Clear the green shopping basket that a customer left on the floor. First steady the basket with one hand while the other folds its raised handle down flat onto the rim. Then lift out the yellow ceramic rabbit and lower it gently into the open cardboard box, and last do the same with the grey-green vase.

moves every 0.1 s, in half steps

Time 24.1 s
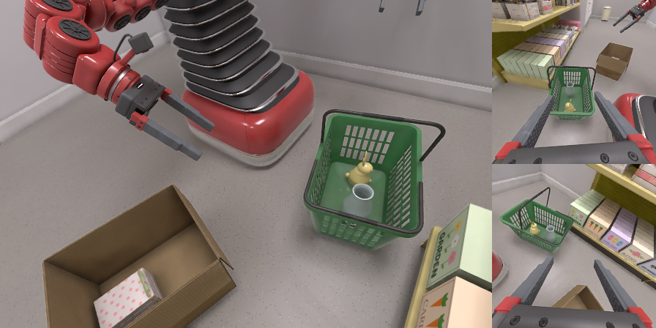C550 R474576328571568481490482402080e426532391 L596572432467554422406489533080e581544515

R500498502 L500498502
R500500500 L500502502
R500508500e500510500 L500508502e500510500
R500518500e500522500 L498520500e500522500
R500532500e500536500 L498532500e500536500
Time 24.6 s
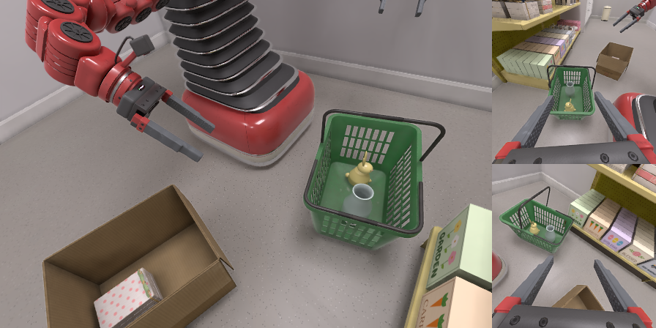C550 R475578328571568481490482402080e426533391 L596574432467554423406489533080e581545515

R498544502e500546500 L498544500e500548500
R498556502e500556500 L500556502e500556500
R498566502e502562500 L500566502e498562498
R500566500e504562500 L500568502e498562498
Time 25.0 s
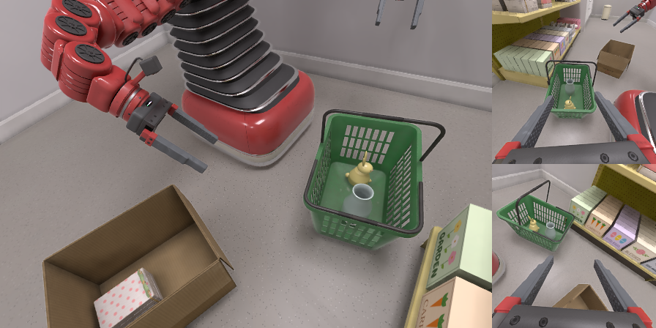C550 R474586328571568481490482402080e426542391 L596583432467554423406489533080e581553515

R500560500e502560500 L500562500e498560498
R500556500e502558500 L500556500e500558500
R500554502e500558500 L500554500e500558500
R500554502e500558500 L500554502e500558500
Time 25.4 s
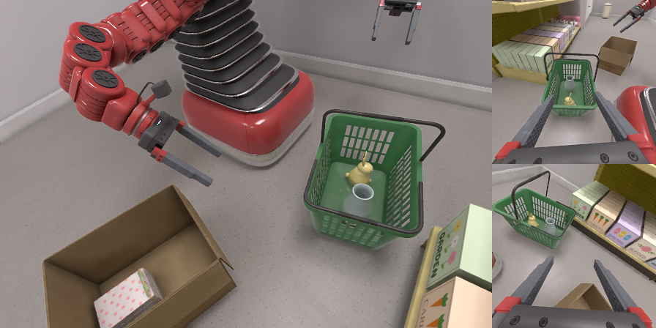C550 R474597328571568481490482402080e426551391 L596593432467554423406489533080e581563515

R500556502e500558500 L500556502e500558500
R500552500e500556500 L500554502e500556500
R500554500e500556500 L500554500e500556500
R500554500e500556500 L500554500e500556500
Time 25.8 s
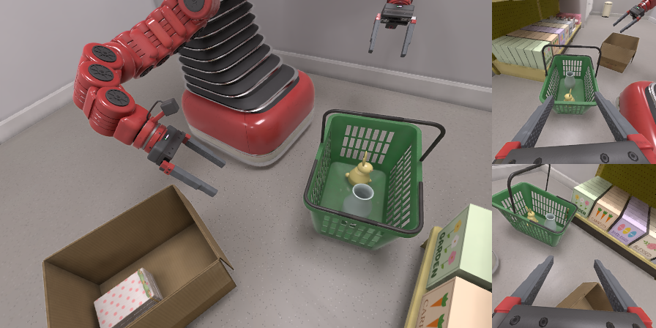C550 R474606328571568481490482402080e426561391 L596602432467554423406489533080e581572515

R500556500e500556500 L500556500e500556500
R500552500e500554500 L500554500e500554500
R500550500e500554500 L498552500e500554500
R500550502e500554500 L500550502e500554500
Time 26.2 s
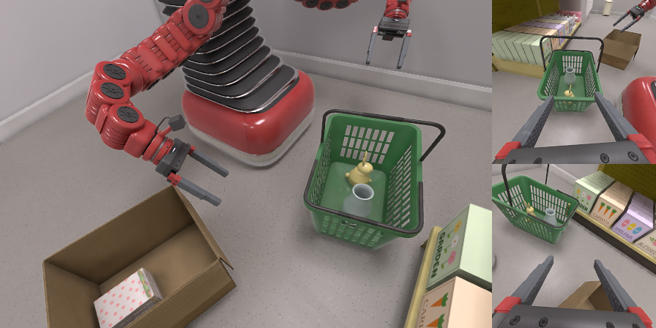C550 R474615328571568481490482402080e427570391 L596611432467554423406489533080e581581515

R500550502e500554500 L500550502e500554502
R500554502e500554500 L500554502e500556500
R500552500e500554500 L500552500e500554500
R500552500e500554500 L498552500e500554500
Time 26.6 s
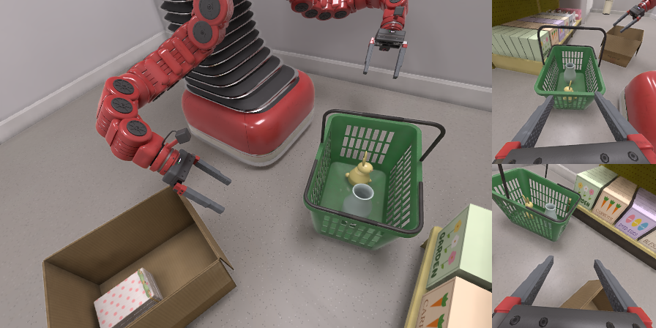C550 R474624328571568481490482402080e426579391 L596620432467554423406489533080e581590515

R500550500e500554500 L500550500e500554500
R500546500e498552500 L500546500e502552502
R500538500e496546500 L500538500e504548502
R498526500e496534500 L500526502e502534502
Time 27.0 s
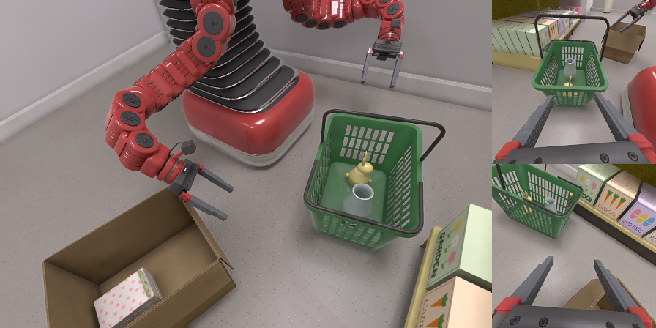C550 R475632328571568481490482402080e426587391 L596628432467554423406489533080e581599515

Re498518500 L500514502
hold
hold
hold
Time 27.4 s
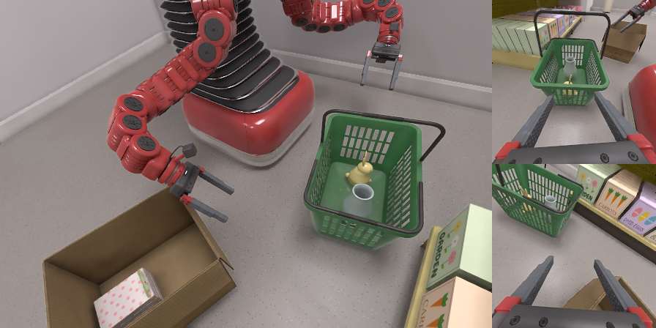C550 R474634328571568481490482402080e426589390 L596630432467554423406489533080e581601515

hold
R510498505498496502500 L497492492498506494500
R519496510496490502500 L491486481499512488500
R533492517492484503500 L487476467498520478500
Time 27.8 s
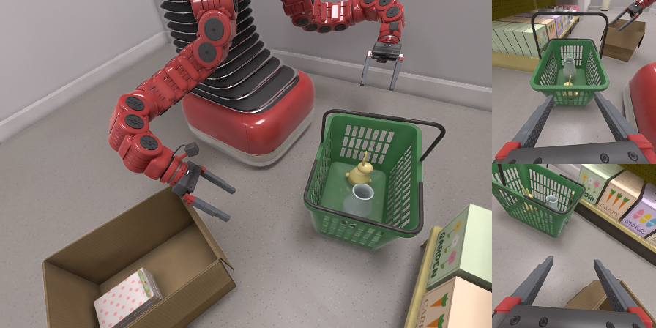C550 R476633329571568482493481402080e426589390 L596629430466555424407492536080e582601514

R540490521490480505496 L483468457496524472496
R550488526487474507500 L482462448495528467500
R556486529487472507497 L480458444495532465494
R560486531487468507500 L480458444495532463500
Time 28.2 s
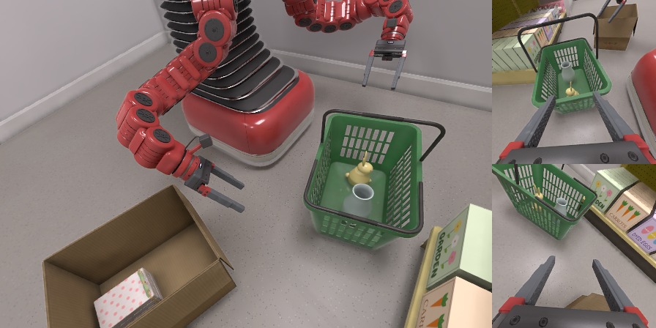C550 R484632333570570487508474404074e428589390 L593623422464559428414510550074e585598508

R560486531487470507500 L480458444495532463500
R560486533485468509500 L480460446495532463500
R560486533485468509496 L478458444495532463497
R558486533487468509500 L478458444493532463500e526458450
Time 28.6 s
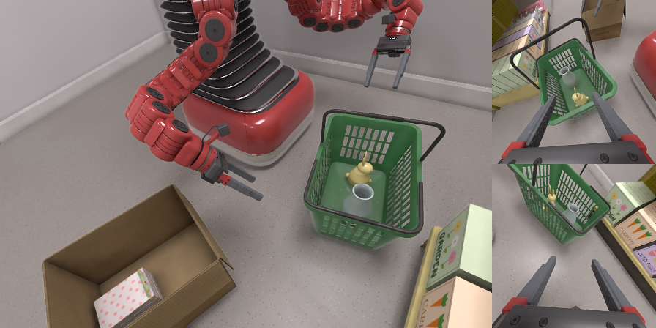C550 R494630338568573493526468409070e432588389 L589617413464565433429527564071e590593498

R558486533487468507500 L480456444493530463500e526448454
R556488533487468507500 L480456446493530463500e524448452
R556488533487468507497 L478458446495530463497e519452443
R554490532489468509500 L476458446495532463500
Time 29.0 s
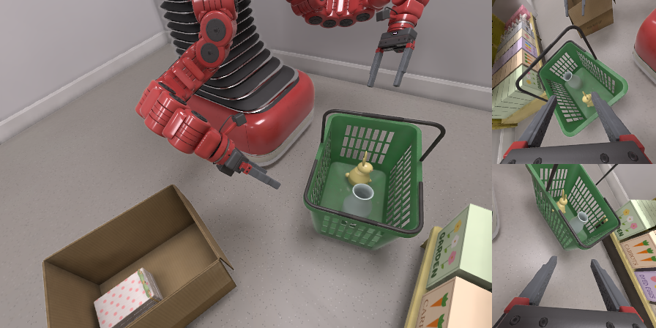C550 R503628343565576500543463418067e436587386 L586610404467570437448543574068e594585490

R554490532489468509500 L478458446495530461500
R551494534489468509500 L478456446495530461500e509452439
R551496534489468507496e534490475 L476456448495530461497e506444444
R553498534489466509500e534484475 L476456448495530461500e503444442
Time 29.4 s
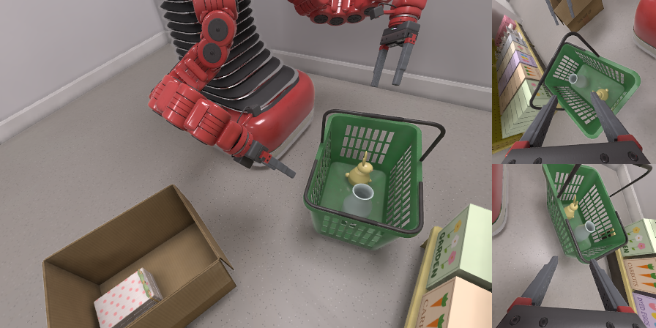C550 R512627348560579506559461429063e441586382 L582604395472575440472553580065e595577480

R551500534491466509500e536484473 L476454448493530461500e499448438
R551504534491466509500e542490473 L476454446493530463500e493454433
R549508534491468509497 L474458446495530463496e489452433
R548514532491468509500 L474464444495530461500
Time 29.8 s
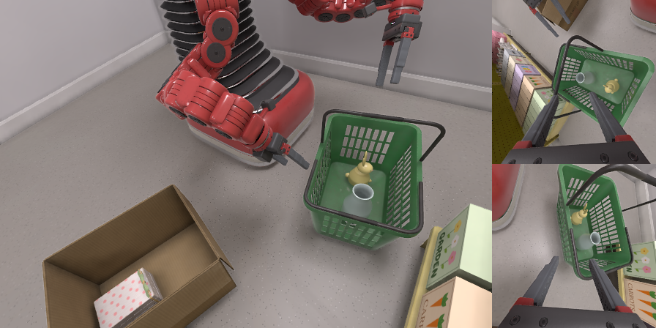C550 R520629354554583513573462444060e448584378 L579597386478579442498559581061e595569469

R542520529491470509500 L473468442495530461500
R536526525491472509500 L474480444497528462500
R526528520491476509500 L476494448499526466500
R519524516493480507500 L481506458498522470500
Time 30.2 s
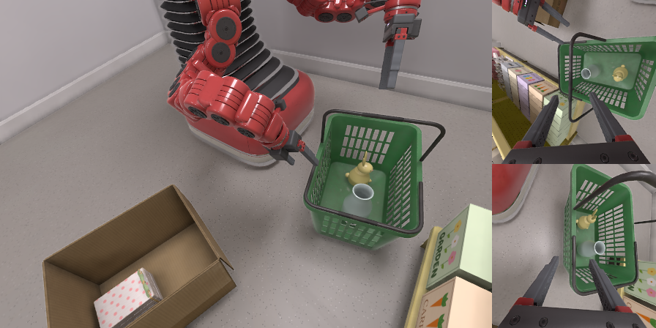C550 R526633358547587517583463458060e455585375 L575594377486582444523558579061e591563458

R511518511496486506500 L488512471500516478500
R506510506 L495510486499510486500
R502504504498496502500
hold
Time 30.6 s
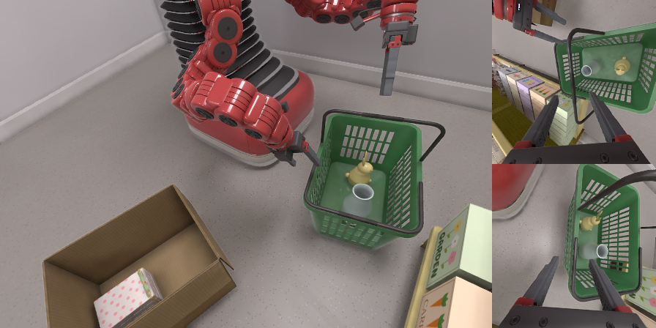C550 R527635359544588518586464462060e458586375 L573596374489583445532555577061e588564454

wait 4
R500496502 L500496502
hold
hold
R500496500
hold
hold
R510518505502498500497 L497510490502500500493
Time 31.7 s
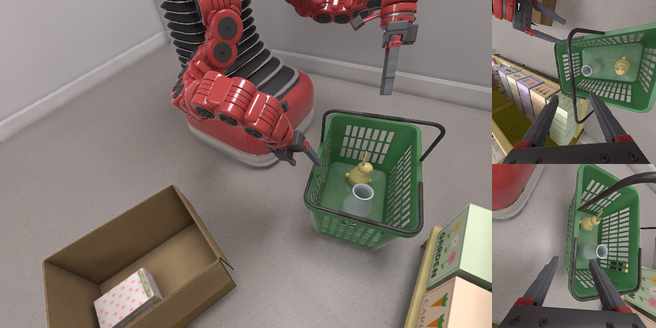C550 R527635359544588518586464463060e458586375 L574596374489583445532556577061e588564454

R521538508502498500493 L496526480
R531562513504498502500 L492540469504502500492
R535568515504498502491 L491548465506502500492
R533566515 L491544467506502498492
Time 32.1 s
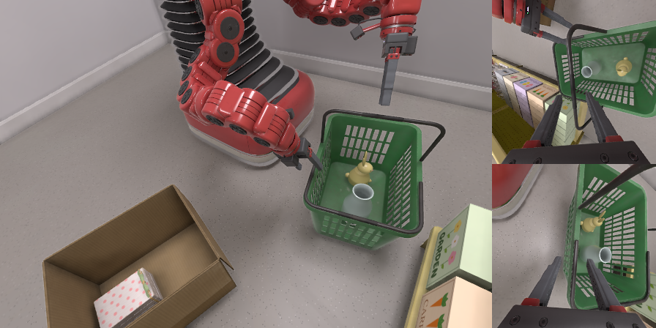C550 R531643360543588520586466463050e462590376 L573601370488584447532554578046e585566450

R527556512502500502500 L492538471504502498494
R517538509 L495524484
R510518505500500502500
hold
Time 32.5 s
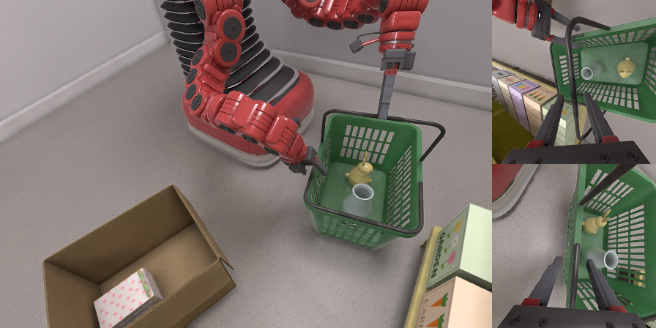C550 R535651362542588522587467463050e466594377 L572607366488585449533552578040e582569446

R502498500500500500492 L500498500500500500492
hold
L500498500500500500492
R500498500498500500492
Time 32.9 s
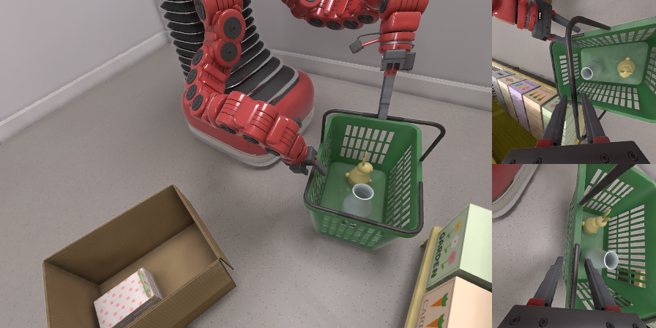C550 R535651362542588522587467463042e467594377 L572607366488585449533552578024e582569446

L498498502500500500492
R498498500500500500492
R498496500500500500500 L500496502500500500493
R500496502500500500492
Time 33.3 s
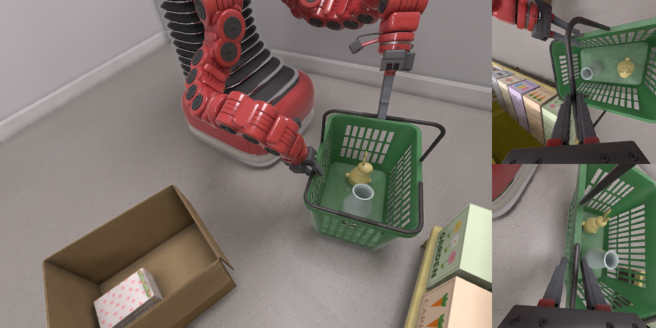C550 R535651362542588522587467463026e467594377 L572607366488585449533552579010e582569446

L500496500500500500496
R500498502500500500492
hold
R500498500500500500492
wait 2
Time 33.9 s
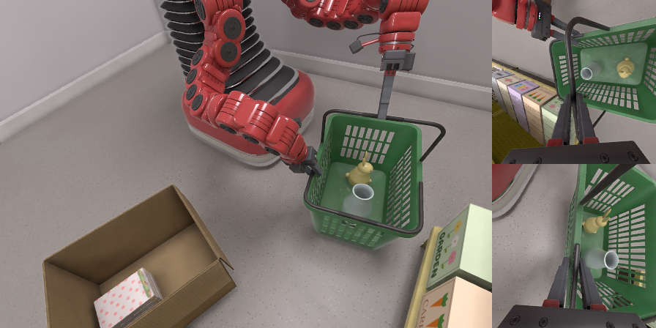C550 R535651362542588521587467463019e467594377 L572607366488585449534552579009e582569446

L508492521500500500500
L519490544504500498500
Re502500498 L530492575506500498500e536486557
L539500591510502497500
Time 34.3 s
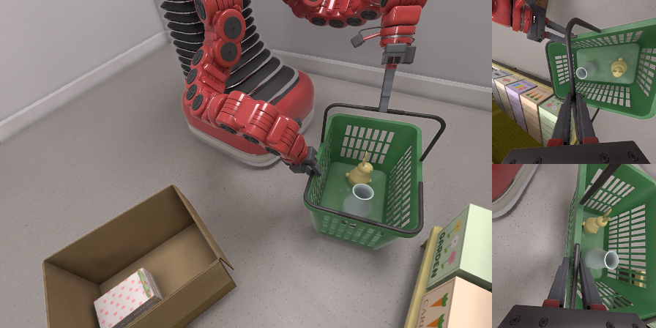C550 R535651362542588522587468463019e467594377 L575606373489586450534550580009e584568450

L542512602512502497500
L544526606516502497500
L544542602518502495497
L542554600518502495497
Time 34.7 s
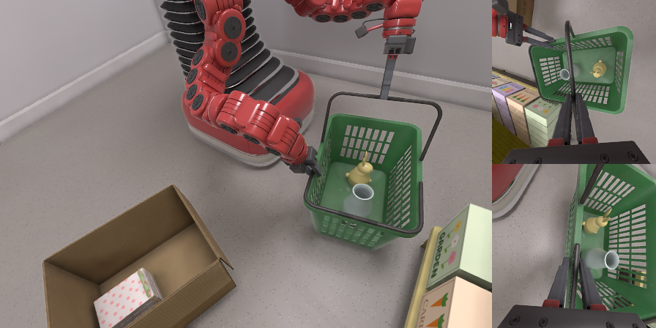C550 R535651362542588522587468463019e467594376 L582610390490590457535544583007e591568462

L539568593520502496497
L535580587523500494500e499538544
L532590575525500492500
L527596564527500492500
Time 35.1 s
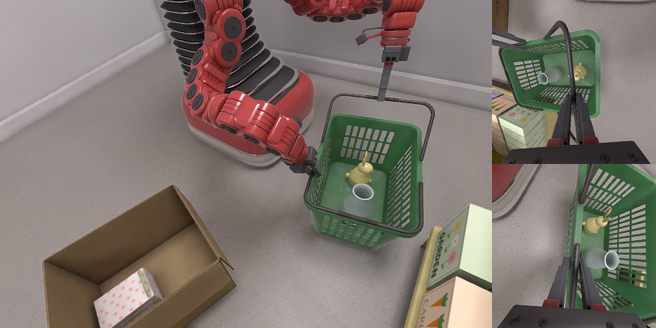C550 R535651362542588522587468463019e467594377 L587622403493594467537533587009e591573471

L522602554529500490500
L517600543531500490500
L512586531527500490500
L508568521521500492500
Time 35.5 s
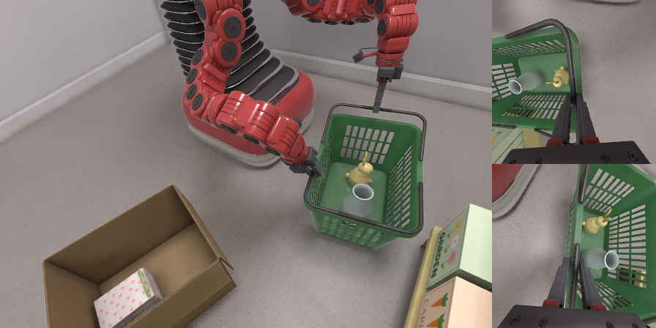C550 R535651362542588522587468463019e467594377 L590638410497598482539518590010e588578471

L505552512517500493500
L503540508513500493500e482526476
L504526504e487522481
hold
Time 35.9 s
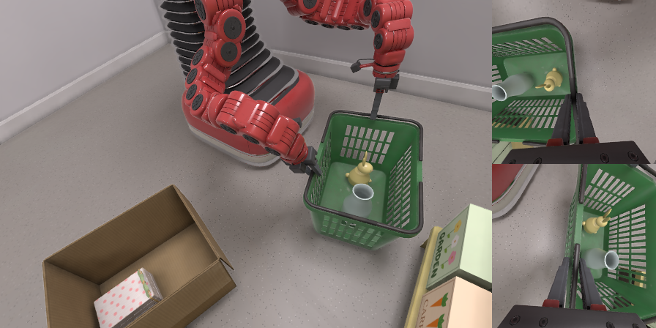C550 R535651362542588522587468463019e467594377 L591645411500599488539511591009e585582467

hold
hold
hold
R500498500498500498531 L500498502502500500540
L500498502502500500540
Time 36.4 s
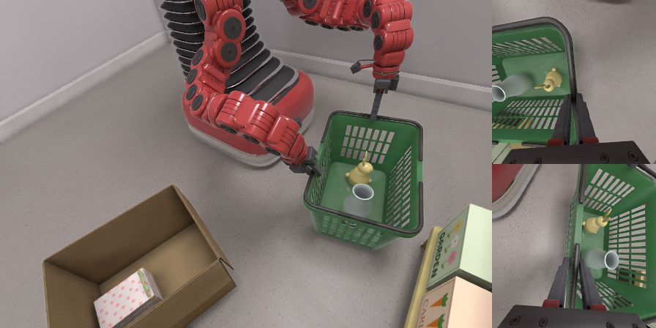C550 R535651362542588522587468463025e467594377 L591645411500599489539510591014e585583467

L500498502502500500540
L500498500500500500529
R500496500500500500500
hold
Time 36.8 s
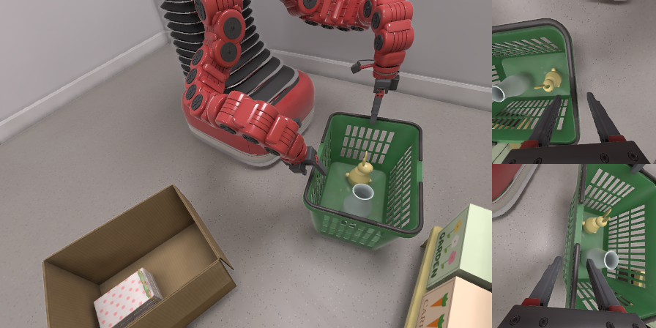C550 R535651362542588521587467463050e466594377 L591645411500599489539510591050e585583467

hold
R500498502
hold
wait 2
R496476496502506500507 L504474500496500498503
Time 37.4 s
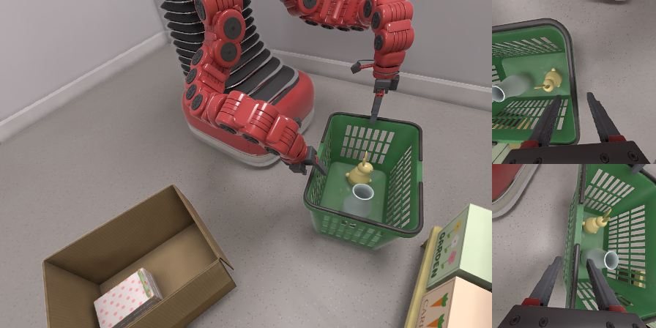C550 R535651362542588522587467463050e466594377 L591645411500599489539510591050e585583467

R493450489506512500521 L512450497492500497509
R495414486510520501500e482448474 L526416500480500496500
R507394491514526501519e487432465 L542396505472500496510
R546404508516528501500e515440467 L560392523466500495500
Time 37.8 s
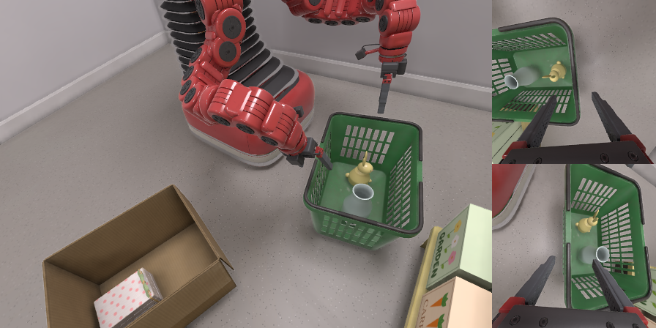C550 R535638360544587521582470452074e464588374 L595632411503598478540519590069e588578471

R584430527518528501500e550464472 L575400542466500495507
R617464545520528502500 L584416557468498495500
R628486554520528504506 L587432565472498496504
R630504558520530506500 L576450558478498496500
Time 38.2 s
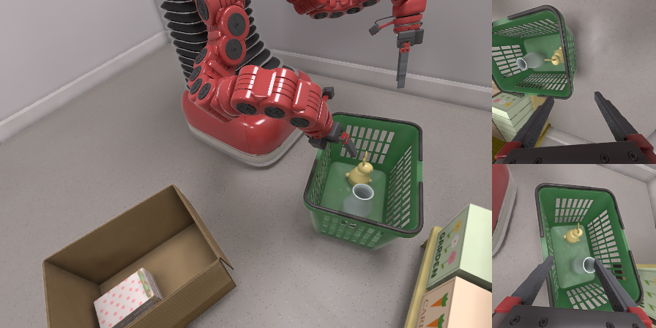C550 R552632367546586523574477437080e475584370 L608619419506592462539533586080e595573488

R628520560518530505500 L558466547486498497500
R616546557518530505500 L534482529492498497500
R602570554517530507500
R578594548517530507500
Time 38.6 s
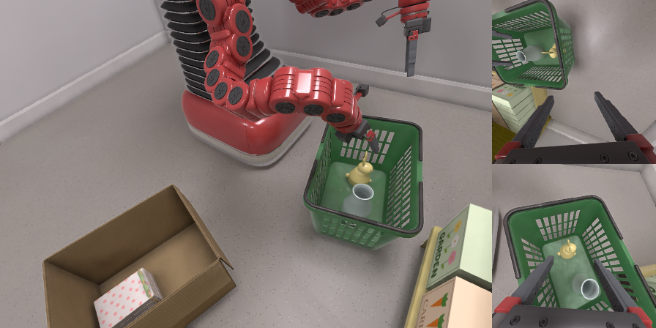C550 R571640376546585525563488423080e491589373 L614616424507590458539536585080e596572496

R557606541515530509500
R538596529511526507500
R521576518507520507500
R513544509504512502500
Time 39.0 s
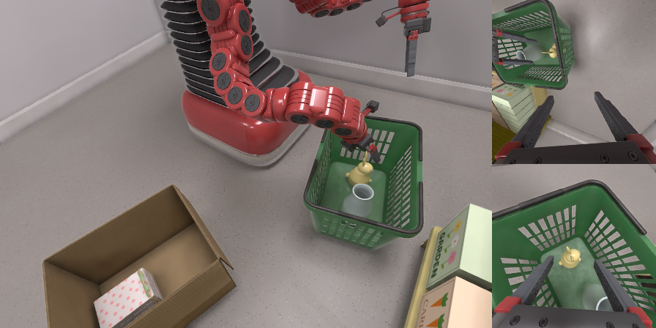C550 R578655381546585525552497415080e499597379 L614616424507590458539536585080e596572497

hold
hold
R498500500
hold
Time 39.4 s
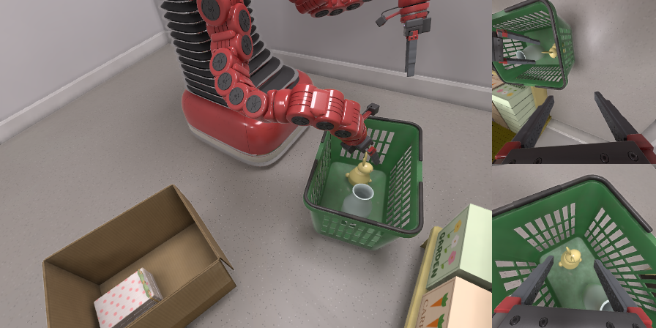C550 R578657381546585525551497414080e499599380 L614616424507590458539536585080e596572497

hold
R508522503500504500500
R515546507502510500500e513518515
R523570514502514500500
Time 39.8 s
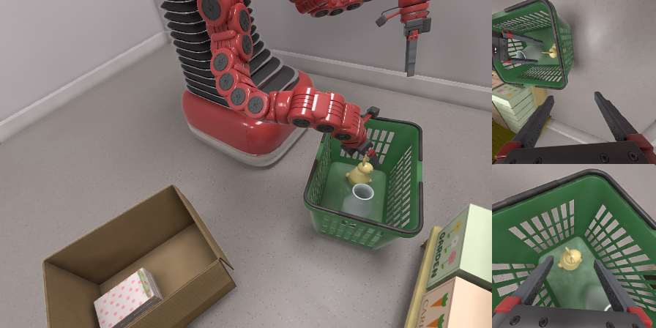C550 R579661382547585524549498413080e500600381 L614616424507590458539536585080e596572497

R525580514502516500494
R525580514502516500500
R523576512502516500490
R519566512500514500500
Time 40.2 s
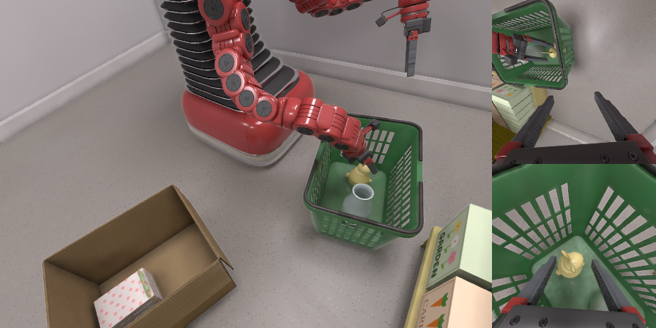C550 R584674384548585522541500409070e504606386 L614616424507590458539536585080e596572497

R517556507498514500500
R511536507
R506518502
hold
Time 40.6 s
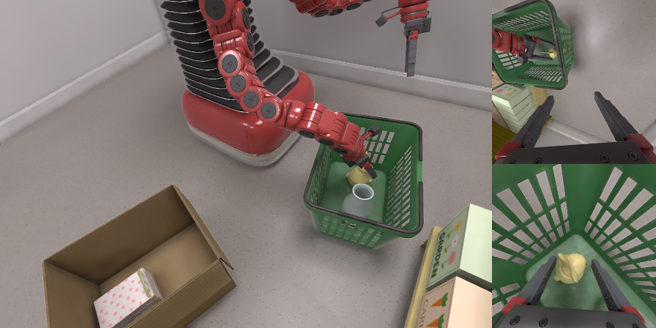C550 R585680385549585519537499407070e507610389 L614616424507590458539536585080e596572497

R500500500500500500460
R500498502500500500460
R500498500500500500460
R500498500500500500460
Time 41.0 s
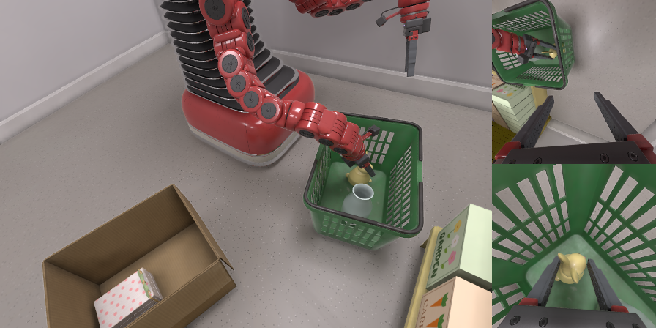C550 R585680385549585519536499407046e507610389 L614616424507590458539536585080e596572497

R500498500500500500460
R500498500500500500490
R500498500500500500490
R500498500500500500490
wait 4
R500474500
R500450500
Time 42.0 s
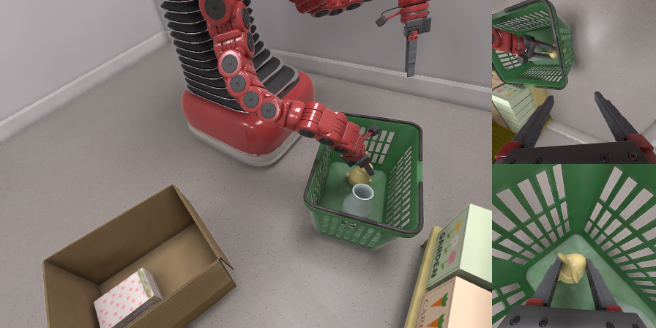C550 R585679385549585519536499407044e507609389 L614616424507590458539536585080e596572497

R500432500500500498500
R500434500
R498452500
hold
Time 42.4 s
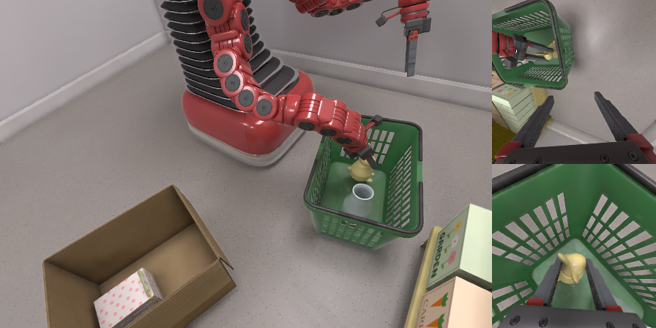C550 R585669385550585519536499407044e504606387 L614616424507590458539536585080e596572497

hold
hold
hold
R502472500500502500500
R502442498500504500500e497472484
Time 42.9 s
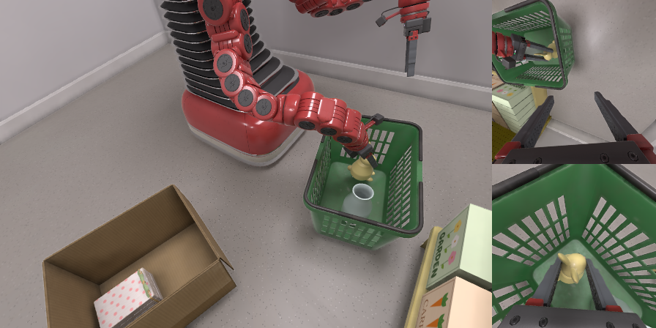C550 R585668385550585519536499407044e504605387 L614616424507590458539536585080e596572497

R504404496500506500500e494452473
R504378494500506500500e495438465
R504360494500508500500
R501352490500508500500
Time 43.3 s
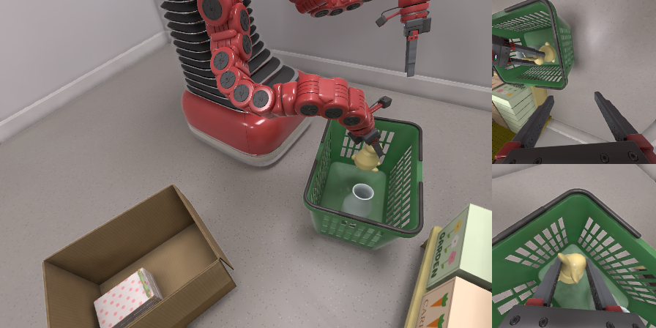C550 R586651384550585516533499405044e503596382 L614616424507590458539536585080e596572497

R495350486502510500500
R488350475502510498500
R471360458502512498500e486428451
R453374440500514500500
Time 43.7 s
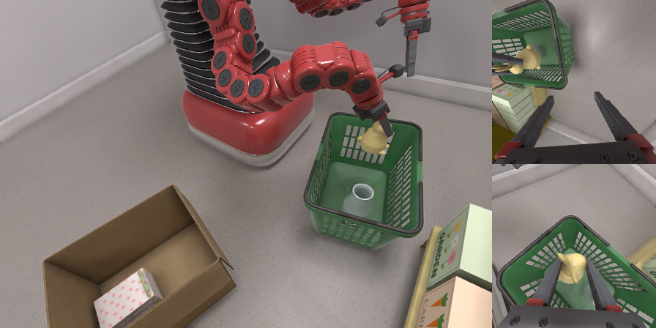C550 R584628381551585514527499404044e503586376 L614616424507590458539536585080e596572497

R436392421500516500500
R419418407500518500500e428436446
R408442396500520500500e409446455
R400462392500524500500e398456466
